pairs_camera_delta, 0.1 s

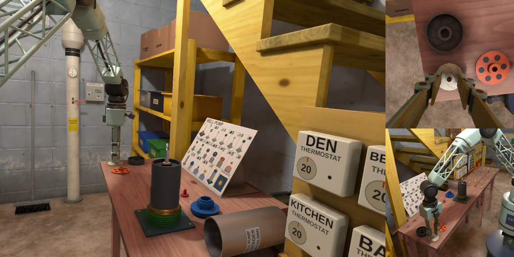R -381 138 1209, -6 99 15, 19 16 -97, 39. Camera 386, 7 -99 -15

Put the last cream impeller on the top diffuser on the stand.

position x=+0 y=+6 z=+1 rotation rx=+0.0 ry=+0.0 rz=+0.1 grip=-29
